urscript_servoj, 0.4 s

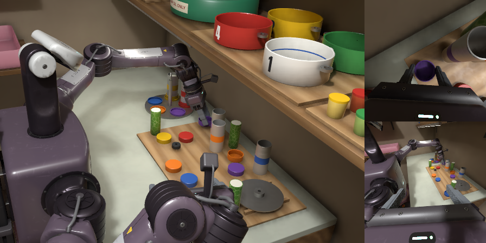R joints 87 119 -41 116 -76 88 -122, 255 -322 327, 21 91 -36, 98 -22 0, 110. L joints 111 43 -116 59 -61 26 -102, 685 337 42, 35 -24 -91, -58 -82 0, 54. Torso joints 528. Base. Camera -40 -868 827, 40 77 -50, 90 -43 5
servoj([1.5266, 2.0765, -0.7082, 2.0211, -1.3317, 1.5272, -2.1314]) # right
rq_move(0) # right
servoj([1.9335, 0.7550, -2.0312, 1.0379, -1.0728, 0.4564, -1.7792]) # left
rq_move(131) # left
set_torso([0.528])
set_base([0.000, 0.000, 0.0000])

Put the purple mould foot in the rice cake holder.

servoj([1.5257, 2.0757, -0.7085, 2.0205, -1.3313, 1.5262, -2.1312]) # right
servoj([2.0192, 0.9455, -1.9775, 1.1888, -1.1888, 0.2023, -1.4214]) # left
rq_move(153) # left
set_base([0.000, 0.000, -0.0002])
